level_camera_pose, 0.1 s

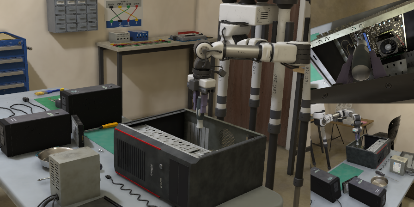R 174 499 1649, -2 100 1, 54 2 -84, 31. Base. Camera 731, 0 28 96, 100 -1 0
R543625662498600501554502416031 B500500500

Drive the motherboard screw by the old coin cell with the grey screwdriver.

R544624662499600501543501410022
